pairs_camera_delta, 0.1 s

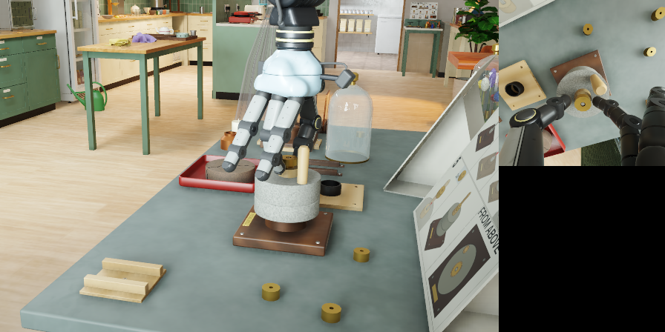R 66 -16 908, -2 96 29, -60 22 -77, 38, tips 0 -31 176, 30 119 162, 0 30 178, -30 120 161. Camera 1190, 2 -95 -30

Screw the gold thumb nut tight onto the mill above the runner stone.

position x=+0 y=+0 z=+0 rotation rx=+0.9 ry=-23.1 rz=-6.8 grip=-1 thumb thumb_x=+0 thumb_y=+0 thumb_z=+0 index index_x=+0 index_y=+5 index_z=-5 middle middle_x=+0 middle_y=+0 middle_z=+0 ring ring_x=+0 ring_y=+3 ring_z=-3
